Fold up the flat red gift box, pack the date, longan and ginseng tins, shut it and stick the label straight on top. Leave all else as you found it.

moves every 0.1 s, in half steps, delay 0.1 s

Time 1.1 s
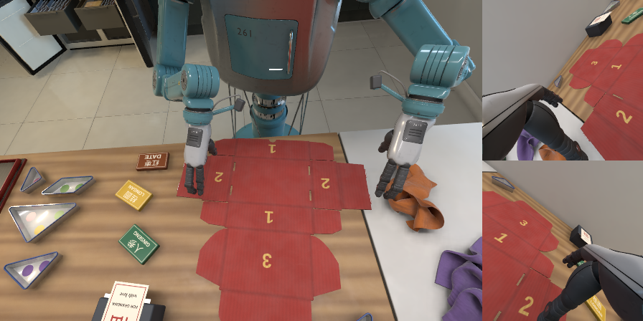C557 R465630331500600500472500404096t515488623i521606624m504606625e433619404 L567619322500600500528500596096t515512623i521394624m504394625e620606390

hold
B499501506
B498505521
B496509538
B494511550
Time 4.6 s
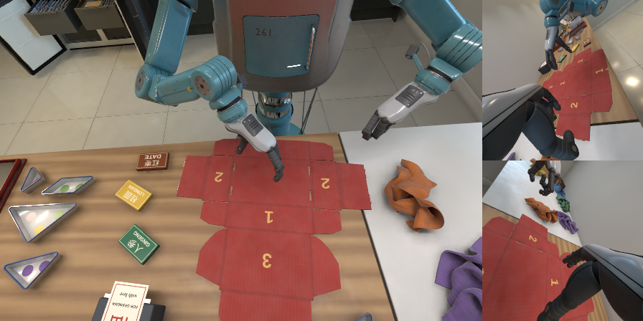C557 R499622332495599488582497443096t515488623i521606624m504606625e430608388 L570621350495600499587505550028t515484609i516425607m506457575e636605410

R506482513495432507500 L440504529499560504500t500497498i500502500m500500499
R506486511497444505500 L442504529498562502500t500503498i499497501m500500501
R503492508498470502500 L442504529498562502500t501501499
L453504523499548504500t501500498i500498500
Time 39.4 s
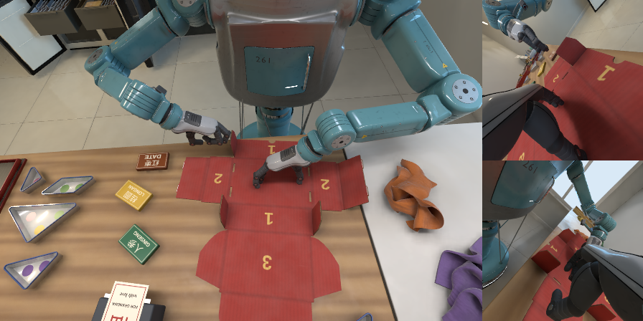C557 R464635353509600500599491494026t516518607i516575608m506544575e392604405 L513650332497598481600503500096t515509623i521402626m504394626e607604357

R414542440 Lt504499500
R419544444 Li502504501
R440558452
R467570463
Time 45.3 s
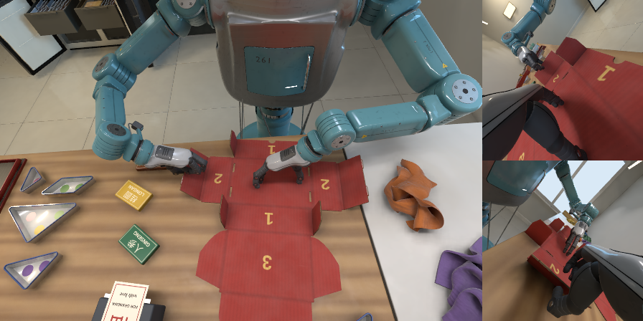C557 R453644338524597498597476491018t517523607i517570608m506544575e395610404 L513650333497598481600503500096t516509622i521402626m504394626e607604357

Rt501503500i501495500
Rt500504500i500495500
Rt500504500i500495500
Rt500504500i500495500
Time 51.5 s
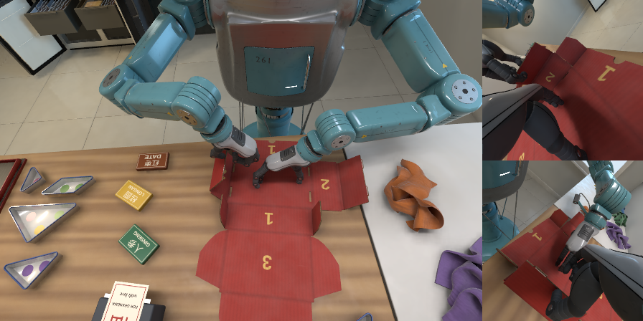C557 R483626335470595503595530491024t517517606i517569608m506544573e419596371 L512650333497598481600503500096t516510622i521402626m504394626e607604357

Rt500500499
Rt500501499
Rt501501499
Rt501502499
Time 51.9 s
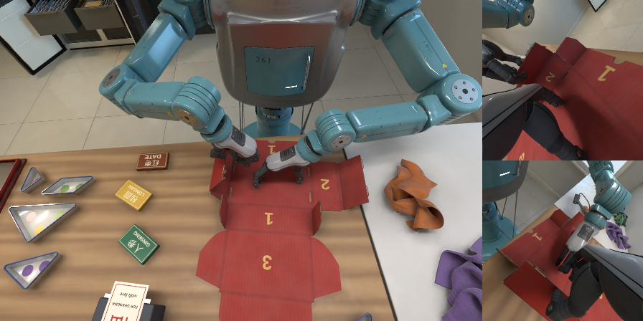C557 R483626335470595503595530491023t517518606i517569608m506544574e419596371 L512650333497598481600503500096t516510622i521402626m504394626e607604357

hold
Rt501502499
hold
Rt500502500
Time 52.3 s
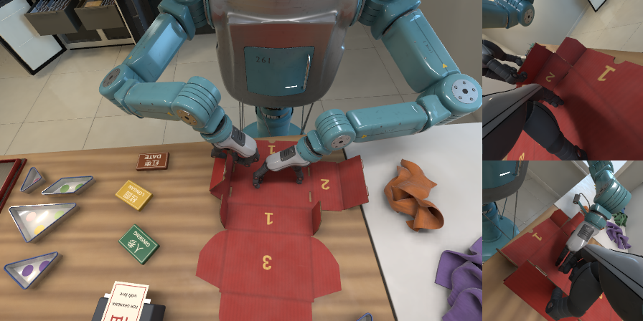C557 R483626335470595503595530491021t518520605i517569608m506544574e419596371 L512650333497598481600503500096t516510622i521402626m504394626e607604357

hold
Rt500501500
hold
hold
Rt499500500
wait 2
Rt499501501
hold
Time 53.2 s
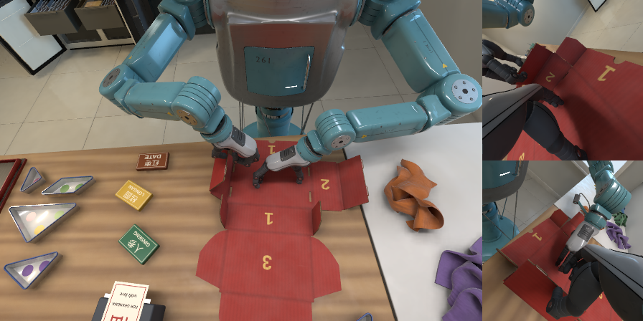C557 R483626335470595503595530491020t517521606i517569608m506544574e419596371 L512650333497598481600503500096t516510622i521402626m504394626e607604357

Rt499500501
R500498498t499500500
R500474502
R498456513502500498500
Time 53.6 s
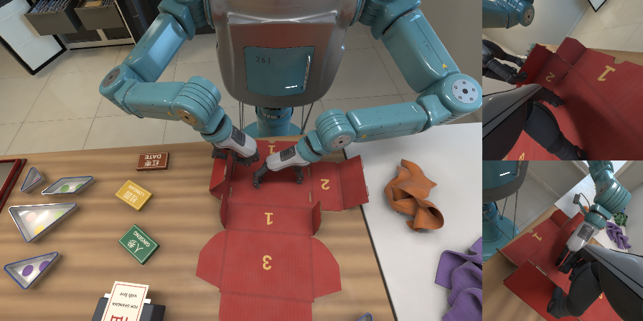C557 R483626336470595503595530491020t517521607i517569608m506544574e419596371 L512650333497598481600503500096t516510622i521402626m504394626e607604357

R496476543501500492500
R491508575499500484500t500502500
R490530591499500482500t501503500
R491534593499500482500t501504500
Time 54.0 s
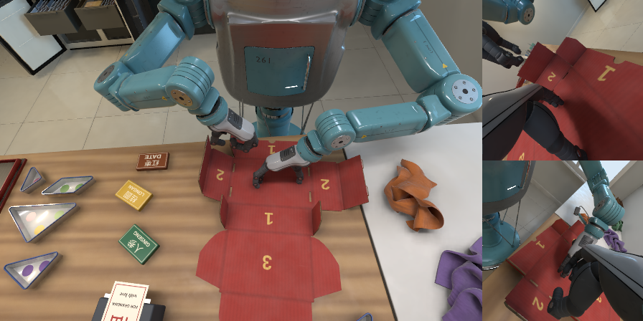C557 R482622345475597502597525491019t516522606i517569608m506544574e413597374 L512650333497598481600503500096t516509622i521402626m504394626e607604357

R491538587501500484500e443524567
R493542574501500486500
R494550548500500490500
R498558523501500494500 Li501508502
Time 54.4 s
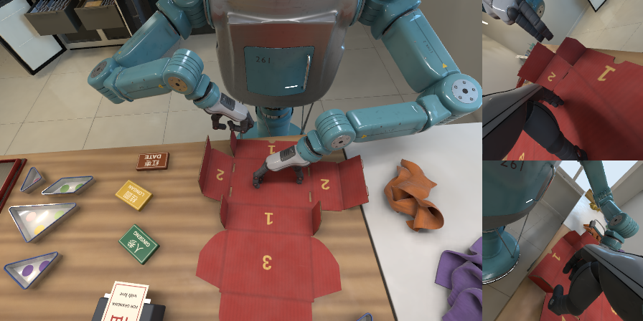C557 R481629363487599501599513491016t517525606i517569608m506544574e402602388 L512650333497598481600503500096t516510622i521402626m504394626e607604357

R499562506
R500558500
R500536498 Li502509502
Li502508501
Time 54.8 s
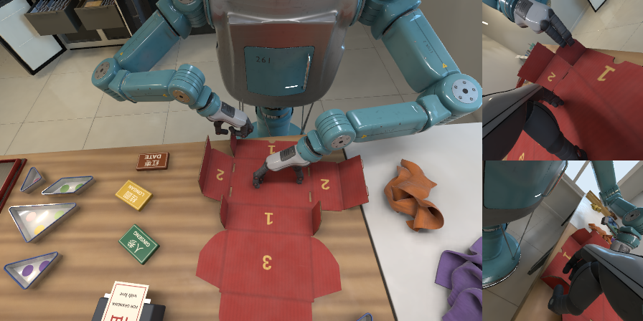C557 R481641367490599502599510491016t517525606i517569608m506544574e399608395 L512650333497598481600503500096t516509622i520402626m504394626e607604357

hold
hold
hold
hold
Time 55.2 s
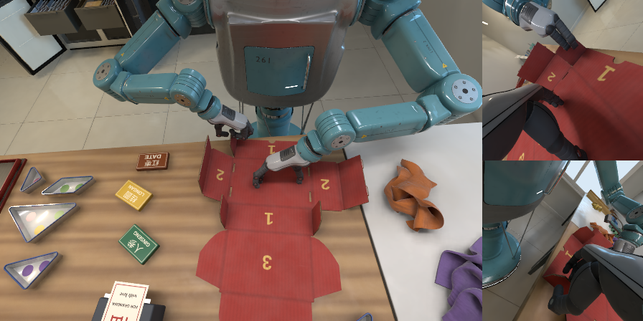C557 R481643367490599502599510491015t517525606i517569608m506544574e399609396 L512650333497598481600502500096t516509622i521402626m504394626e607604357

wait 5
Rt501503500i501495500
hold
Ri501495500
Rt500503500i501494500
Li503508502
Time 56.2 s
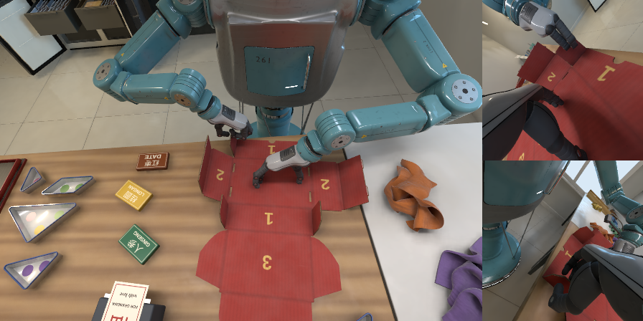C557 R481643367490599502599510491011t518528606i518564608m506544574e399609395 L512650333497598481600503500096t516509622i521402626m504394626e607604357

Rt500503500i501494500
Rt500503500i500494500
Rt500503500i500494500
Rt500503500i500494500 Li502509502
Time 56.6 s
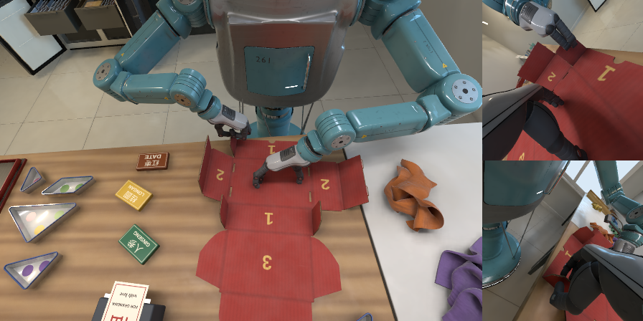C557 R481643367490599502599510491003t518532607i519557608m506544574e399609395 L512650333497598481600503500096t516509622i521402626m504394626e607604357

Rt500503500i501495499
Rt500504500
Li502508501
R501498492t500501498i500497498 Li502507501
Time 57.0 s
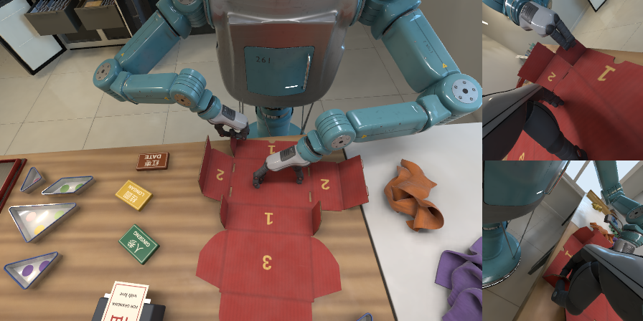C557 R481643367490599502599510491000t518535607i519552608m506544574e399609395 L512650333497598481600503500096t516509622i521402626m504394626e607604357

R505492485504500499500t501507495i502492495m500500498
R508486474508500499500t502512492i503487491m500500497 Li502508502
R502484465510502498500t502514491i502486490 Li502507501
R496484458512502500500t501515491i499486490m500500497 Li502508502
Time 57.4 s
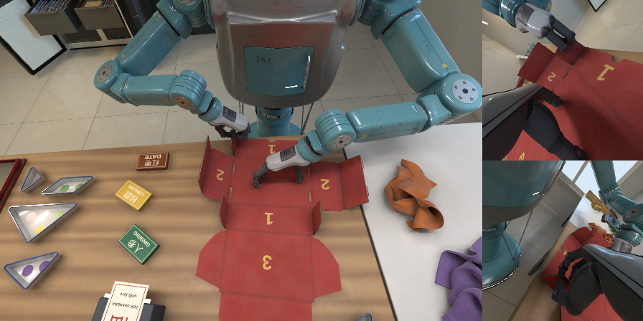C557 R482641364490599504599510491000t519536606i523551608m506544572e401608393 L512650333497598481600503500096t516509622i521402626m504394626e607604357

R493488450512502500500t501515492m500500497 Li502507501
R494492444512502500500m500500497 Li503508502
R494498444512502500500i503486490m500500497
R492508445512502500500
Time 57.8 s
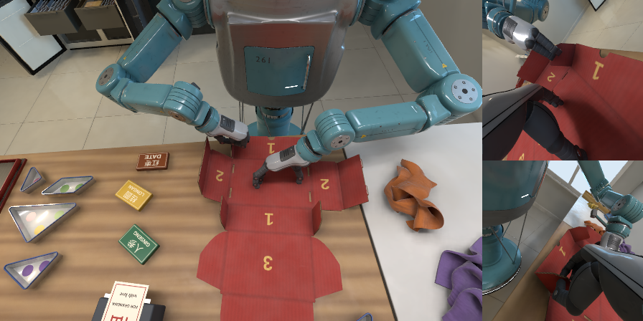C557 R481639356491599513599510491000t518537606i520550607m506544569e405608387 L512650332498598481600502500096t516509622i520401626m504394626e607604357

R492514447512502500500m500500497 Li503507501
R493520448512502500500 Li504507501
R494526454512502500500t503515491m500500497
R495528460510502500500
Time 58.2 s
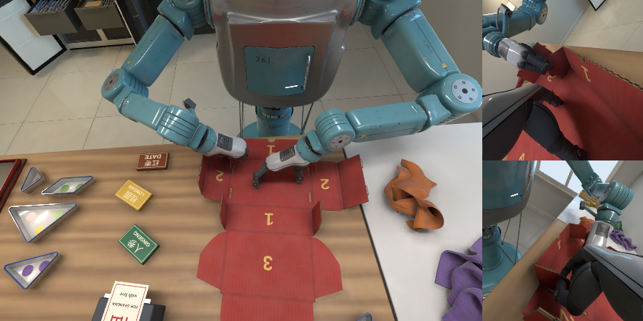C557 R480641346493597524599509491000t517537606i519551608m506544565e411608381 L512650332498598481600502500096t516509622i520401626m504394626e607604357

R497530470506502501500 Li504509502
R496524480502500502500m500501498
R496514489 Li504510502
R497508494500500502500 Li504509502
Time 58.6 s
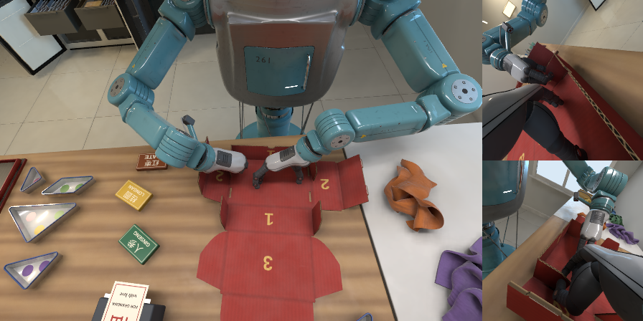C557 R480645341494596529599509491000t517536606i519550608m506544564e414609380 L512650332498598481600502500096t516509622i520401626m504394626e607604357

hold
hold
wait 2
R500502498500500500500
hold
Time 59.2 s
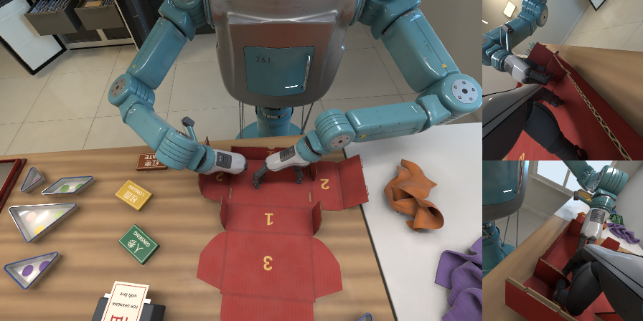C557 R480645341494596529599509491000t517536606i519550608m506545562e414609380 L512650332498598481600502500096t516509622i521401626m504394626e607604357

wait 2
Rt503514492
Rt501507497i501493496
Rt500499500i500499500
Ri500501500
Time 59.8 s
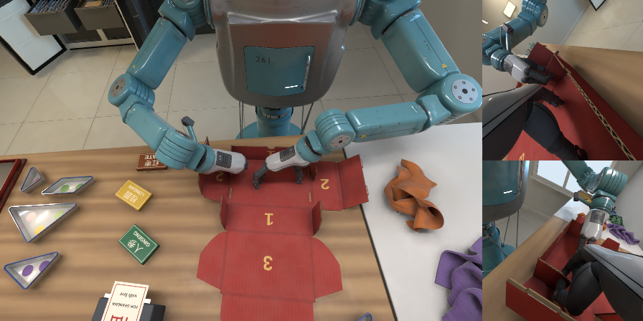C557 R480645341494596529599509491000t518536606i520550608m506545562e414610380 L512650332498598481600502500096t516509622i521401626m504394626e607604357

Rt499498500i498502500 Li504508502
Rt500498500i500503500
Rt500496500i499504500
Rt500491500i498512500m500499505 Li504508501
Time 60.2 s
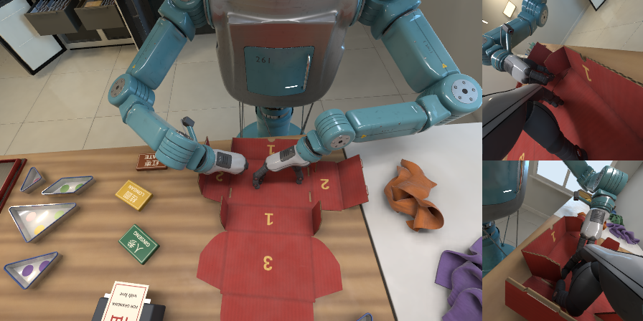C557 R480645341494596529599509491000t517534606i520552608m506545562e414610380 L512650332498598481600502500096t517509622i521401626m504394626e607604357

Rt499490501i497515500m500499506 Li504507501
hold
Rt500498500m500500506
Ri500502500m500500506 Li504508502
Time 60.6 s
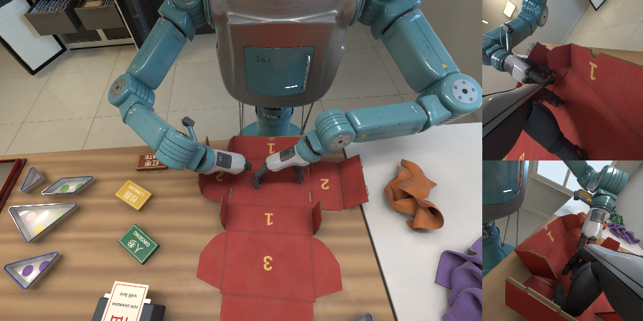C557 R480645341493596529599509491015t517524607i517566608m506544568e414610380 L512650332498598481600502501096t517509622i521401626m504394626e607604357

hold
R499482492m500500503
R497454482500502502500
R496438464496500503500 Li504507501
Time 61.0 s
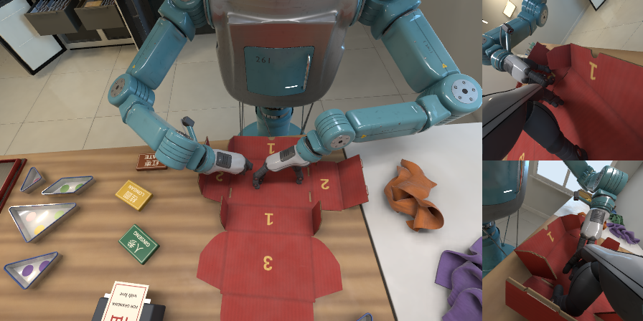C557 R480644341493596529599509491016t517525606i517568608m506544574e414609379 L512650332498598481600502501096t517509622i521401626m504394626e607604357

R495442448492498501500
R491460428486498501500
R490480410480498502500 Li504508502
R488494401476498502500 Li504510502
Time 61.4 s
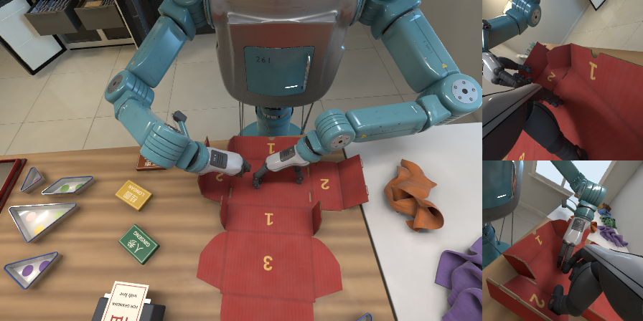C557 R479632330492597523599510491016t517525606i517568608m506544574e418602373 L512650332498598481600502501096t517509622i521401626m504394626e607604357

R487500397474498503500
R488514413476498502500 Li504509502
R492534436482498503500 Li503509502
R495552462488500502500
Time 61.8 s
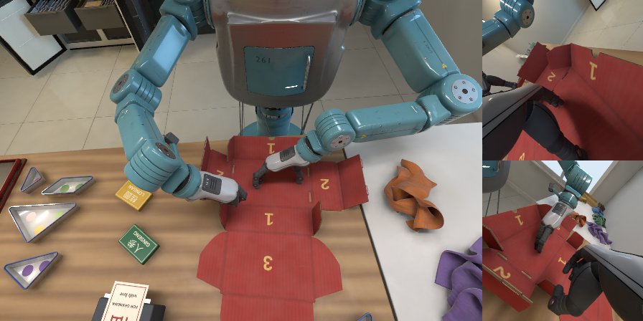C557 R476632310491599507599510491016t517525606i517568608m506544574e426597367 L512650332498598481600502501096t517509622i521401626m504394626e607604357

R497560482
R499548494 Li503508501
R500524498
hold
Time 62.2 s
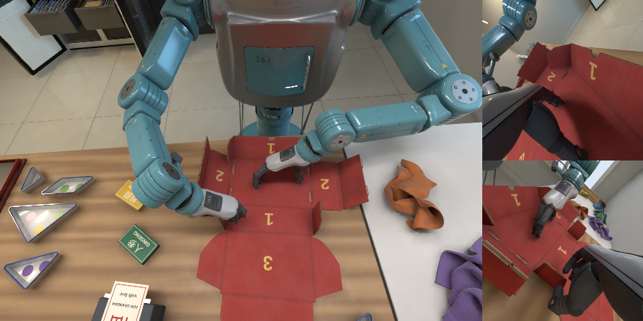C557 R475643305490599502599510491016t517525606i517568608m506544574e429601367 L512650332498598481600502500096t517509622i521401626m504394626e607604357

hold
Li503509502
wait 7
Rt500505500i500495500
hold
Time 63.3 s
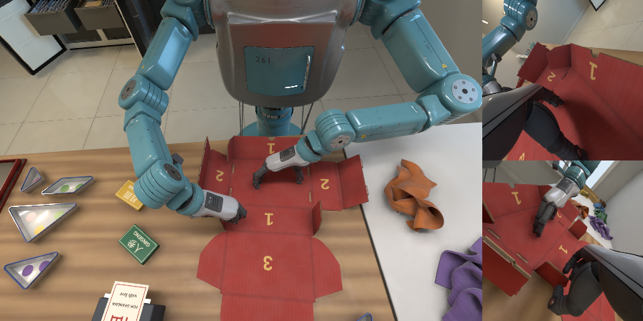C557 R475643305490599501599510491016t517525606i517568608m506544574e429602367 L512650332498598481600502500096t517509622i521401626m504394626e607604357

Ri500495500
Ri501495500
Rt501502500i501495500
Ri501495500
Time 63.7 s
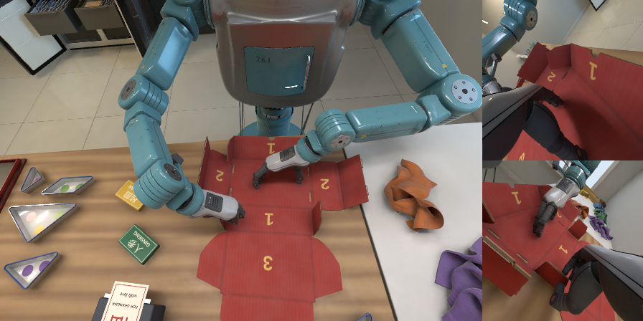C557 R475643305490599501599510491008t517530606i518562608m506544574e429602367 L512650332498598481600502500096t517509622i521401626m504394626e607604357

Rt500503500i500495500
Rt499503500i500495500
Rt500504500i501495500
Rt500504500i501495499
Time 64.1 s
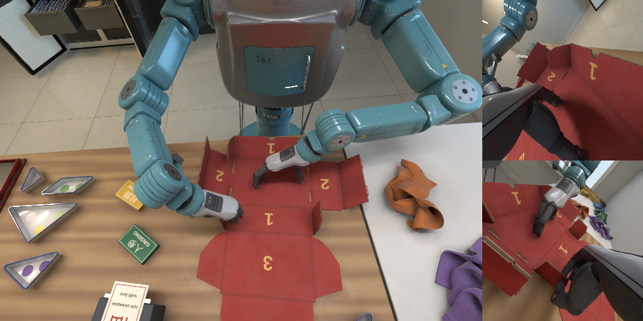C557 R475643305490599501599510491002t517533606i518556608m506544574e429602367 L512650332498598481600502500096t517509622i521401626m504394626e607604357

Rt500504500i500495499
Rt500503500i500497500
Rt500499500i500499500
Rt501504496i501495496m500500499
Rt501510493i502490492m500500497
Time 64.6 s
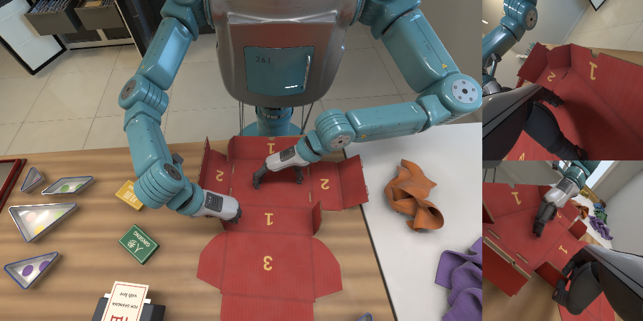C557 R475643305490599501599510491000t517536607i519552608m506544574e429602367 L512650332498598481600502500096t517509622i521401626m504394626e607604357

Rt502515491i503486490
R502498502498498500500i503487491m500500497
R505492505496498501500i502486491m500500497e488494502
R507486515494498501500m500500497
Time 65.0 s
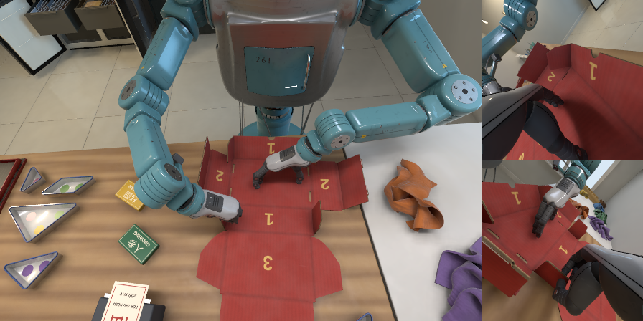C557 R476643305490600501599510491000t518537605i520552607m506544571e428602367 L512650332498598481600502500096t517509622i521401626m504394626e607604357

R503482526492498501500m500500497
R503482538490498502500i503486490m500500497
R502486544488498502500
R505490548488498500500m500500497 Li501510502
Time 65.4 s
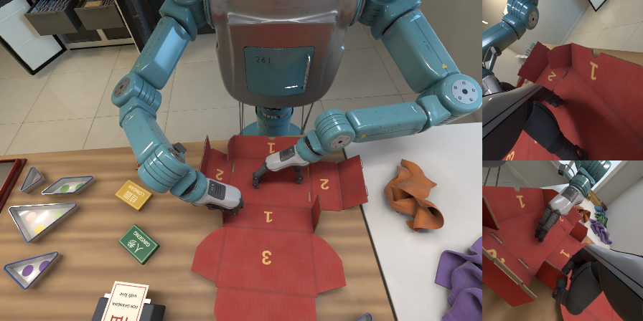C557 R477640310489599494599510492000t518538606i519551608m507544567e422602371 L512650333498598481600502500096t517509622i522401626m504394626e607604357

R503498552488498500500
R504508554488498500500
R503518552488498502500m500501498
R505526548490500502500 Li500509502
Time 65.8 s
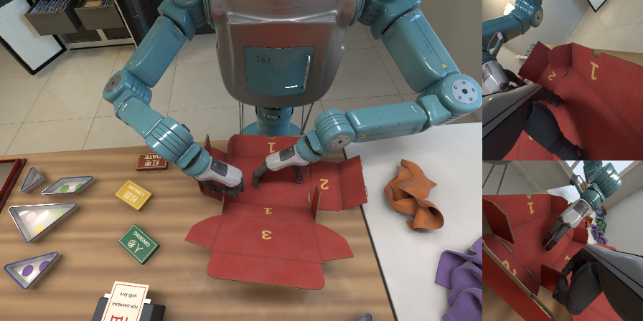C557 R478638319489598483599510492000t518537606i519551608m507544565e413605378 L512650333498598481600502500096t516509622i522401626m504394626e607604357

R504532542492500501500
R502536534492498501500
R500538524494498501500
R499532514 Li500509501
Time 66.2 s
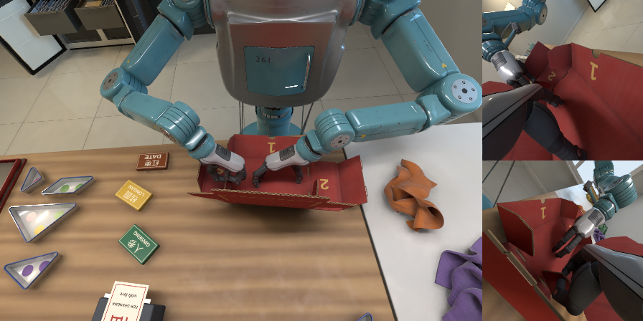C557 R479642329489596474599510492000t519537605i519551607m507545563e407609385 L512650333498598481600502499096t516508622i521401626m504394626e607604357

R497522505500500502500 Li500508501
hold
Li500509502
R497512496
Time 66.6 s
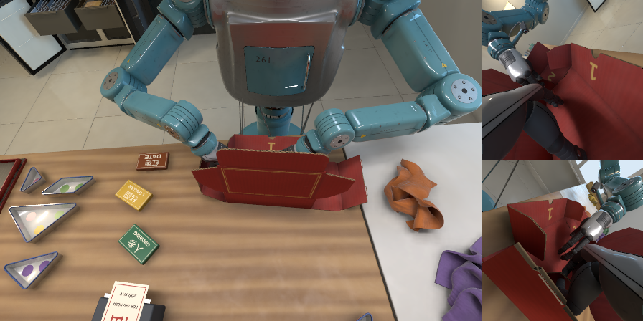C557 R479644330488596473599510492000t519537605i519551607m507545563e407609386 L512650333498598481600502499096t516508622i521401626m504394626e606604357

hold
hold
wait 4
L508524499
L511492502i501509502
